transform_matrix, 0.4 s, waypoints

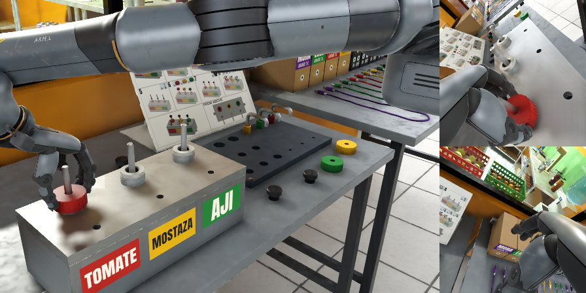R 434 -395 466, -1 0 -100, 90 -43 -1, 96, tips 17 -13 122, 29 106 123, 6 107 125, -18 107 121. L 501 532 150, 0 -1 -100, -2 100 -1, 46, tips 22 -15 124, 26 -79 125, 6 -76 125, -14 -42 56. Base. Camera -67 907 543, 51 -74 -43, -81 -58 3
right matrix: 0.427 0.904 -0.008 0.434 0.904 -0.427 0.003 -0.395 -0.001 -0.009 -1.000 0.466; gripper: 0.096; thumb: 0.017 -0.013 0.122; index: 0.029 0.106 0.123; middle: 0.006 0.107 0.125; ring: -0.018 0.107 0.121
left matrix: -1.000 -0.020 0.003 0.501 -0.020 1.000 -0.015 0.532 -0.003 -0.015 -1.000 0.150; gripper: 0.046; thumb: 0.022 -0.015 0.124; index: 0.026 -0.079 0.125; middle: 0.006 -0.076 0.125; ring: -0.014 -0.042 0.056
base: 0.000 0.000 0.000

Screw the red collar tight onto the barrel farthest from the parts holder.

right matrix: 0.428 0.904 -0.006 0.432 0.904 -0.428 0.003 -0.396 0.000 -0.007 -1.000 0.466
left matrix: -1.000 -0.001 -0.006 0.496 -0.001 1.000 -0.016 0.532 0.006 -0.016 -1.000 0.150; gripper: 0.051; thumb: 0.022 -0.012 0.124; index: 0.027 -0.082 0.125; middle: 0.006 -0.079 0.125; ring: -0.013 -0.043 0.056
base: 0.000 0.000 0.001
